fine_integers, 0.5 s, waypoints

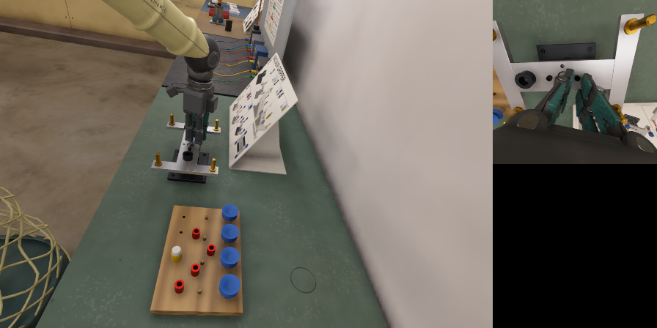R 776 60 959, -1 -1 -100, 41 91 -1, 16. Camera 762 -584 1390, 21 75 -62, 98 -13 17
77586,5972,95870,-6555,-30622,124,1562

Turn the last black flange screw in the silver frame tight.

77302,7360,95803,11828,-28982,-46,1563
